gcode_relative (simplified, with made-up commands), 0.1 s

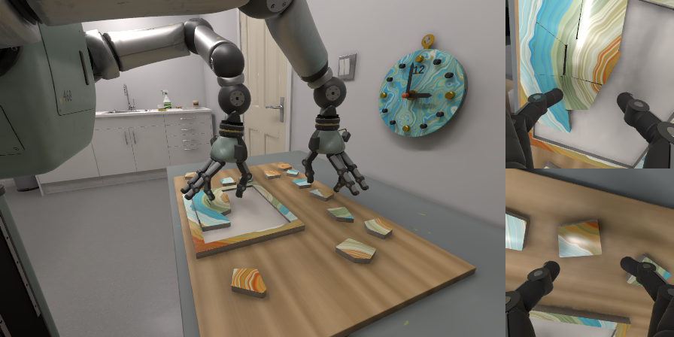R 659 -24 68, 1 0 -100, 30 -96 1, 67, tips 0 -43 145, 23 103 129, 0 41 147, -23 103 129. L 394 26 64, -16 -2 -99, 97 17 -16, 59, tips 0 40 145, 23 -99 132, 0 -37 147, -23 -102 129. Base. Camera 268 -501 305, 34 89 -31, 93 -36 -2

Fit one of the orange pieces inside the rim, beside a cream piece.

T1 G91 G1 X3.7 Y4.4 Z-4.6 A0.0 B-0.1 C-0.4 S67.2
T2 G91 G1 X19.3 Y16.0 Z4.6 A0.6 B-0.3 C6.0 S59.6
